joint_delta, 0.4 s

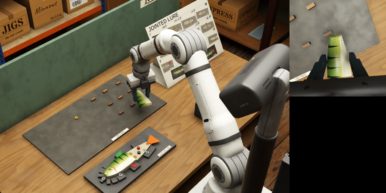R joints 17 39 92 0 49 6, 621 -169 87, 0 -1 -100, -39 -92 0, 47. Torso joints 471. Base. Camera -351 843 1312, 52 -55 -66, -73 -69 0

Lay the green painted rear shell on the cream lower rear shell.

R422385716508405980491 B500500500
